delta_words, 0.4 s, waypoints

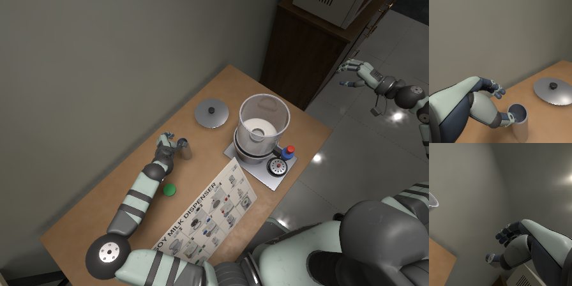R 427 621 525, -54 70 48, -45 -71 53, 32, tips 12 16 104, 18 62 105, 4 61 105, -10 62 102. L -177 805 371, 39 82 42, 72 1 -70, 41, tips 13 -12 104, 20 -66 106, 5 -66 105, -8 -34 55. Base. Camera 1030, -2 91 41, 100 3 0

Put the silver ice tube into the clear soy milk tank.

R right 1 down 1 open 1t500499500i500500500m500500500r500500500 L right 1 down 25 away 7 tipaway 1 ccw 2 tipright 1 open 1t500501500i500500500m500500500r500500500 B500500500
